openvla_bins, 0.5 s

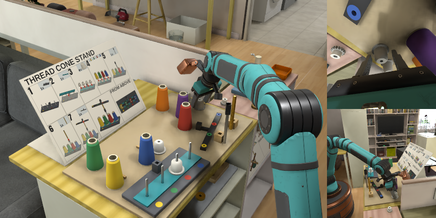R 149 -29 1513, -22 62 75, -82 30 -48, 57. Camera 820, 0 -85 -53

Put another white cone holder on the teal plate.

128 125 126 128 128 128 0
